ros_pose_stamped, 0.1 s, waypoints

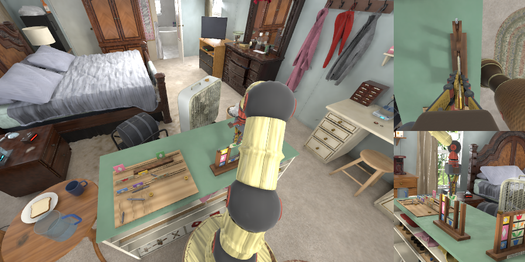R 377 -465 247, 1 0 -100, -96 26 -1, 3. Base. Camera 39 133 950, 56 -45 -69, -63 -78 0
pose: {position: {x: 0.3772, y: -0.4655, z: 0.2474}, orientation: {x: -0.607, y: 0.795, z: -0.002, w: 0.002}}
gripper: {position: 0.0031}
base: {forward: 0.0000, left: 0.0000, turn_left: 0.000}

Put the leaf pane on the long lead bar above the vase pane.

pose: {position: {x: 0.3765, y: -0.4653, z: 0.2244}, orientation: {x: -0.606, y: 0.795, z: -0.012, w: -0.008}}
gripper: {position: 0.0003}
base: {forward: 0.0007, left: 0.0002, turn_left: 0.000}
